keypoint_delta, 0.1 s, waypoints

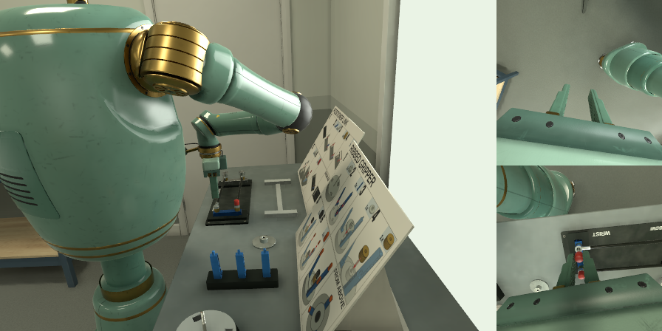R -134 418 962, 0 100 0, -9 0 100, 15. L -521 335 1197, 0 100 0, 33 0 -94, 36. Base. Camera 508, -3 33 94, 100 8 0

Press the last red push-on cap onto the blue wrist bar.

R502500501498501515500501486 L499501499502499501501499501 B500500500
